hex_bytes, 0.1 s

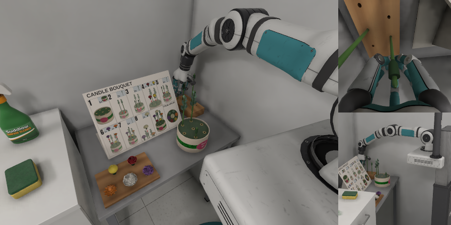R 67 519 865, -16 98 7, -91 -18 38, 7, tips 0 -12 147, 10 -3 146, 7 9 147, -7 10 147, -12 -4 146. Camera 628, 1 62 78, 100 -2 0

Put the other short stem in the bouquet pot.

80480C7B8800800800F58800800800800800800800800800800800800800800800
